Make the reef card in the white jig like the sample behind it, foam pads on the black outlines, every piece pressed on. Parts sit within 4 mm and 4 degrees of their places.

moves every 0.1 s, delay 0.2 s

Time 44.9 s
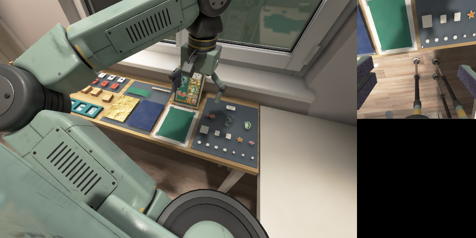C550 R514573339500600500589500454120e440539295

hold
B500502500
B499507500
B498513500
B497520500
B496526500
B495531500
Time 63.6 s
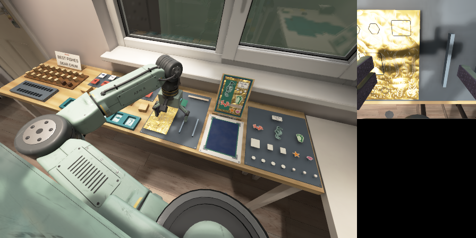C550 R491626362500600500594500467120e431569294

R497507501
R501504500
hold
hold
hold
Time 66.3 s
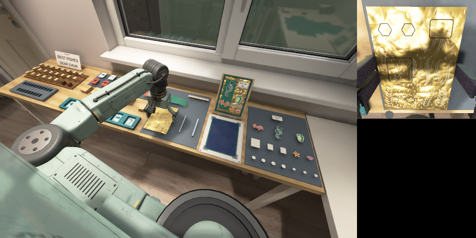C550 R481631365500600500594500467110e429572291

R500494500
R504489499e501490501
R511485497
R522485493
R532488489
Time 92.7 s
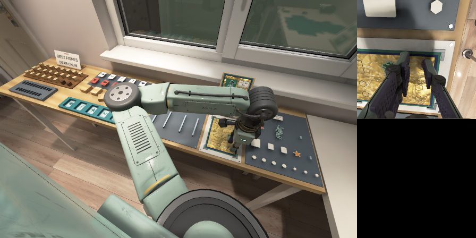C550 R556626326502600508469509405022e464571327

R540489495498487500500
R549493493498483500500e554490519
R553496493498482500500e558491516
R555498493498481500500e559493512
R555500493498481500500e557497508
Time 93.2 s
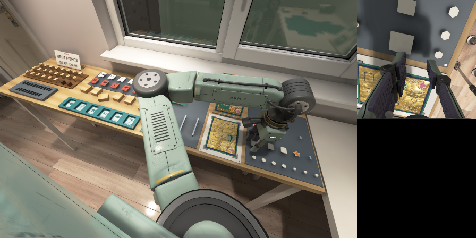C550 R575620324500600506492506401033e483566335

R554501493498481499500e556497503
R553501493498481499500e552498500
R550503493498482499500e549500497
R545505494499484498500
R533509496499489498500
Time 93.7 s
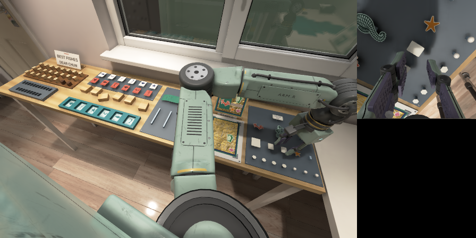C550 R606620320498600501529501404033e519563338

R522511498500493499500
R511512499500496499500
R503512500
R500509501
R500506500
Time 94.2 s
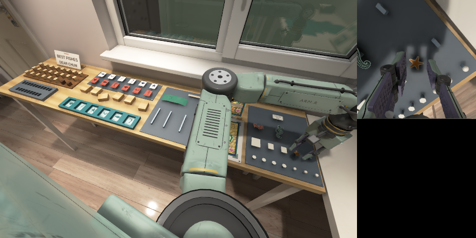C550 R617625319500600500541500409033e528567337

hold
hold
hold
R500500500500500500490
hold
hold
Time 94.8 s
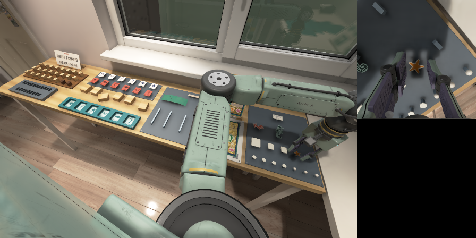C550 R617626319500600500541500409033e528568337

hold
R500498500500500500497
R500493500
R496488501
R489486501500500500496e490489501
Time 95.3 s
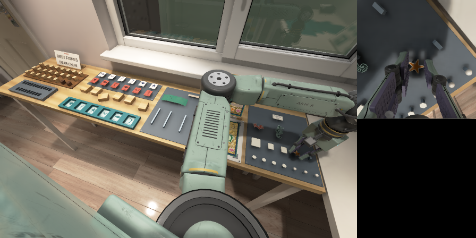C550 R617626319500600500541500409024e528567337

R479487503500500500508
R468489504
R458493505
R452496505e452499503
R450498505e451499500
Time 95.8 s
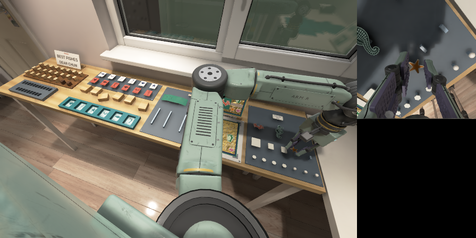C550 R608620320500600500541500409024e520564338

R449499506e449501497
R449501506e447503494
R448501506e448501490
R448500505
R448500506
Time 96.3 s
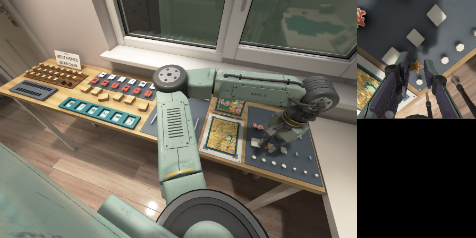C550 R582619322501600500541500409024e493565337

R451503506
R455506505
R464509504e463505481
R474514503
R484516502
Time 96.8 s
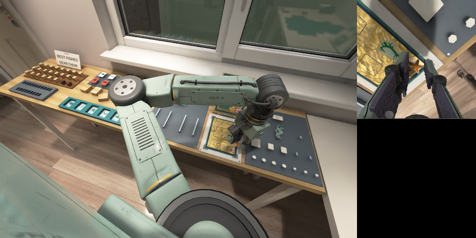C550 R554620325501600500541500409024e463568326

R493514501
R498510500
R500507500
R501504500
hold
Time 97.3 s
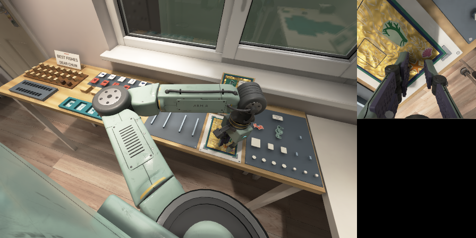C550 R548627326500600500541500409024e458572323

hold
hold
R500500500500500500510
R500500500500500500507
hold
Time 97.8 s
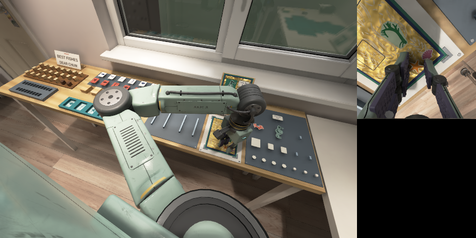C550 R549628326500600500541500409025e459572323

hold
R500499500
R500497500
R500496500
hold
hold
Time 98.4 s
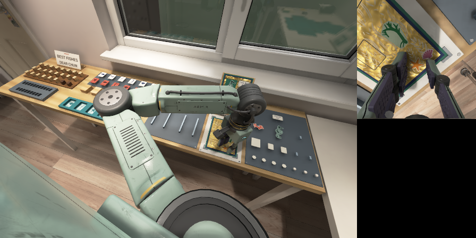C550 R549627326500600500541500409031e459572323

hold
R496499508504500502500
R492499516508500504500
R494501512507500503500
R498504504
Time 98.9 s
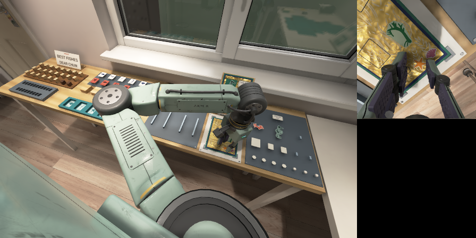C550 R548627328498600504541504409031e459571323

R500506501
R500506500
hold
R500505500
hold
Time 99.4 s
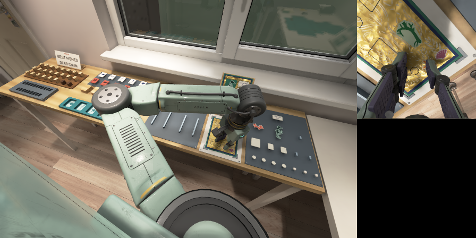C550 R547628330497600508541509409031e459570323

hold
hold
R499498501
R499492502
R498485508501502500500
R495482516501505500492
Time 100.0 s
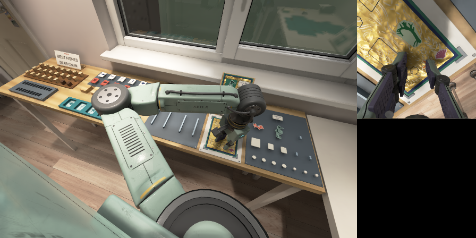C550 R546627330497600508541509409031e458570323

R491485528501509499500e492493493
R488490538501511499500e489497492
R486493546502514499500e490503493
R485496549502516499500e492503494
R484499552503516499500
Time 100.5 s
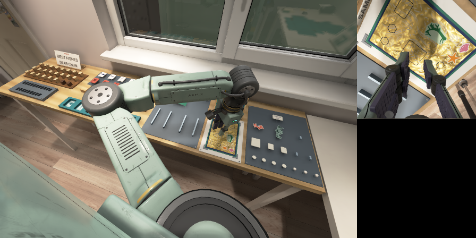C550 R541620346499599510525510404023e454568320

R483500553503516499500
R484500552503516500500
R484500552503516501500
R485501552503517501500e505500504
R484502553504517501500e508499506
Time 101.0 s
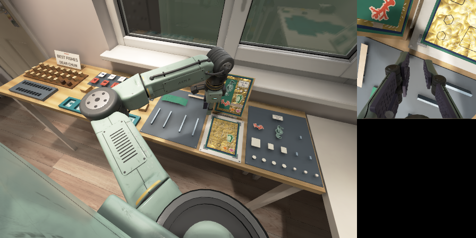C550 R534619371503599513499513401023e453570319

R485503549504515501500e508501506
R488506543503513501500
R491509532503510501500
R494513523503507501500
R498513511
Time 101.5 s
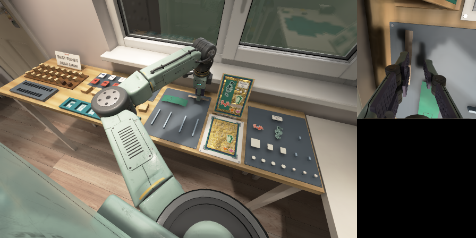C550 R526622395506599516473517405023e458572323

R500512504501501500500
R500509500
R500506500
hold
hold
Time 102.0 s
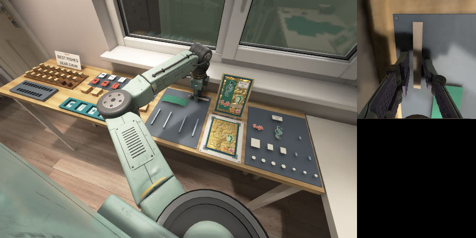C550 R525628400506598517468518407023e459575324

hold
R500501500
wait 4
R500500500500500500488
hold
hold
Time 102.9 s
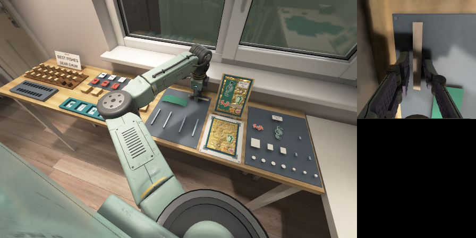C550 R525628400506598517468518407023e459576324

hold
hold
hold
R500498500
R500494500
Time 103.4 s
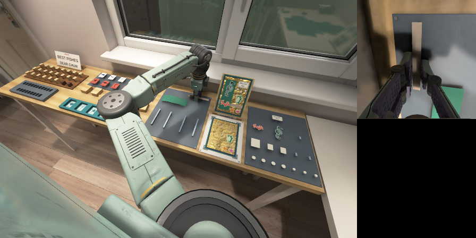C550 R525628400506598517468518407012e459576324

R500489496
R500485489499500500500
R499485479498500501500
R499488469498500501500e486489489
R499492461497500501500e483491487
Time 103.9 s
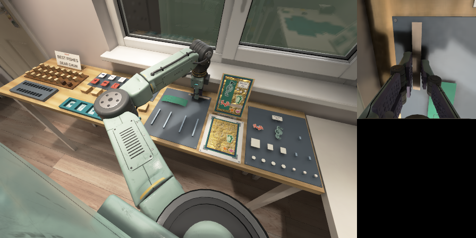C550 R525623397506598517468518407012e458574323

R499496454496500501500e481497485
R500497451496500501500e482496485
R501501450496500501500
R502500449496500501500
R503500450496500501500
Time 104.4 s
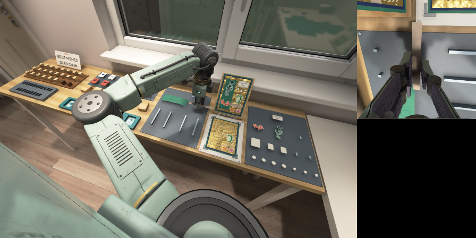C550 R524619374504599512468513406012e450569316

R506500450495500501500e491497491
R509501450495500501500
R513500451496500501500
R519501453496500501500
R526503460496500501500e515496514
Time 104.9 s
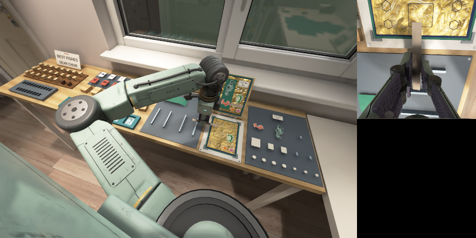C550 R527619348502600506468507406012e444569311

R532506472496500501500e525495522
R531510486496501501500
R525515496
R516516500
R507514501
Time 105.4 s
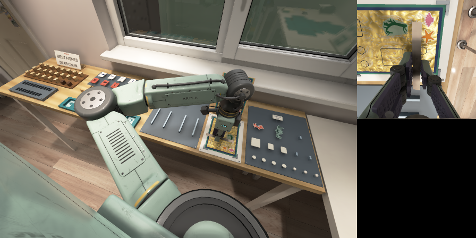C550 R541622333500600501467501406012e451568318

R501510500
R500507500
R500504500
hold
hold
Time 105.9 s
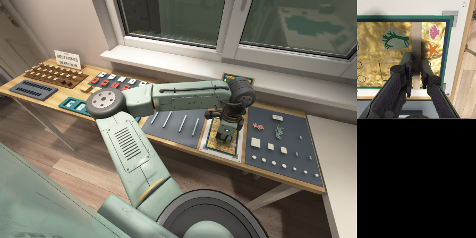C550 R544628333500600500467500406012e455572321

hold
R500500500500500500507
hold
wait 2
R500499500
R500496500
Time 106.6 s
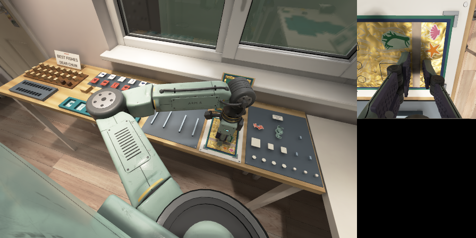C550 R544628334500600500467500406019e455571321

R500496500
hold
hold
hold
R486499511504499499500
R474499521508499497500e472500477
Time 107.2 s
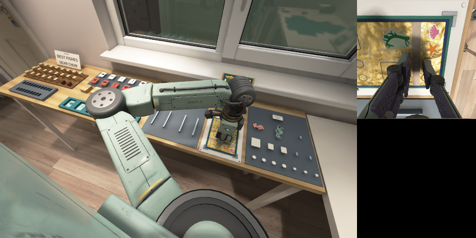C550 R544627334500600500467500406020e455571321

R478501517507500497500
R492503506
R500506501
R501506500
R500505500
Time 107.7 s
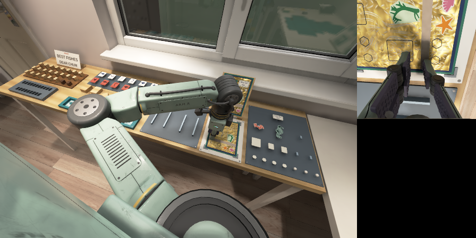C550 R537627339503600508468509406020e447571314

hold
hold
hold
hold
R501500500
R502496500
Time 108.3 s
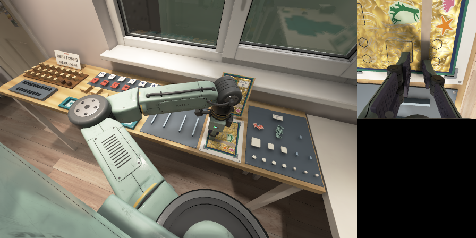C550 R537627339503600508467509406019e447572315

R510495497
R519496493
R525499491
R524501492
R515503495
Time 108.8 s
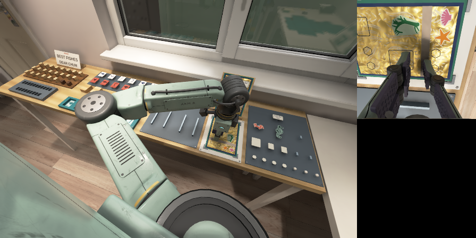C550 R542626337503600508467509406020e450571317

R505504498
R500506500e501500500
R500506500
R500505500
R500505500
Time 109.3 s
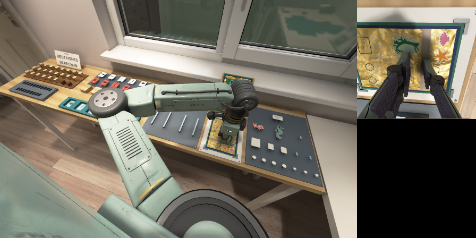C550 R548629336503600508468509406019e456572322

hold
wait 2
R500500500
R502496500
R510495497
R519496493
